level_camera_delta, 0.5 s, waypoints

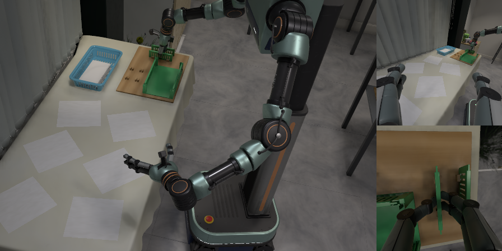R -6 1268 1870, -11 98 15, 20 -13 97, 1, tips 0 -10 146, 12 8 147, -12 8 147. L -19 1037 954, -47 23 85, 88 -1 48, 126, tips 0 75 145, 12 -74 147, -12 -74 147. Base. Camera 2064, 7 68 73, 99 -11 0

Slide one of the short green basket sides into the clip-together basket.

R500452497500500500499t500535476i500473484m500471482 L500500500 B500500500
